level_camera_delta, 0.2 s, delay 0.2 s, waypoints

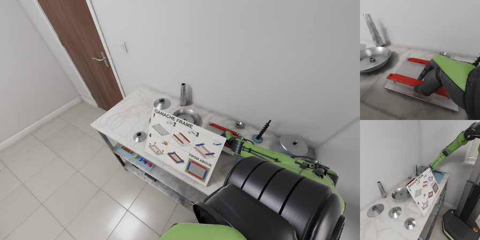R 239 746 498, -45 86 25, 50 1 86, 6, tips 16 32 124, 15 61 125, 7 45 63, -11 43 56. Base. Head -38 48. Camera 805, 0 74 67, 100 0 0

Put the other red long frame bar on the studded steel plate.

R500502500500499500494t502520493i503481493m500500500r500500500 B500500500
